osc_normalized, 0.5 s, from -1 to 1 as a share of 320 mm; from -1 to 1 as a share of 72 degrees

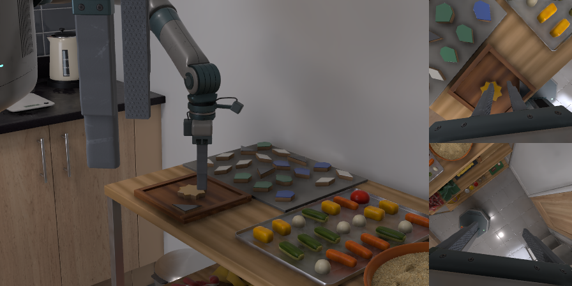R 403 -446 1332, 0 0 -100, 0 -100 0, 128. L 391 438 924, 0 0 -100, 9 -100 0, 37. Base. Camera 521 -951 1487, -7 95 -32, 100 7 1

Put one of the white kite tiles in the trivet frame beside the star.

[0.003, 0.001, -0.001, 0.000, 0.000, 0.000, -1.00, 0.163, 0.466, -0.009, 0.003, 0.000, 0.149, 0.42, 0.000, 0.000, 0.000]
